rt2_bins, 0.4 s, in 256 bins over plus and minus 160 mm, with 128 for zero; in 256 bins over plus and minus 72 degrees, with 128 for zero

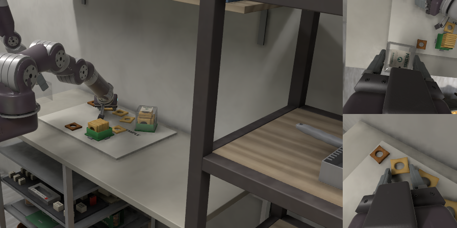R 674 133 28, 55 56 -62, 71 -70 0, 52. L 387 214 179, 45 -2 -89, -3 -100 0, 76. Base. Camera -572 -1322 796, 70 60 -38, 67 -74 5

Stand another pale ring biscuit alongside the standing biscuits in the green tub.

0 125 123 152 127 132 123 123 128 128 128 128 128 128 56 128 128 128
